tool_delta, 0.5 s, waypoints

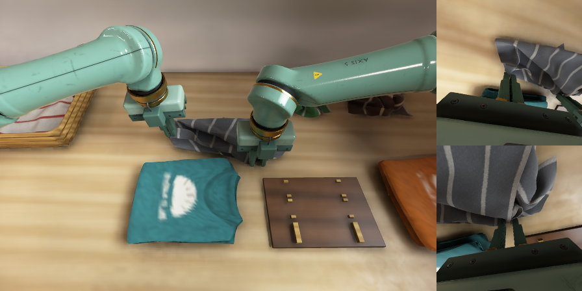R 95 442 270, 1 100 -1, 100 -1 1, 16. L -114 393 324, 10 99 8, 100 -10 1, 2. Base. Head 0 54. Camera 1236, 0 81 58, 100 0 0

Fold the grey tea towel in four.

R494500501500500500512 L500500500500500500503 B500500500
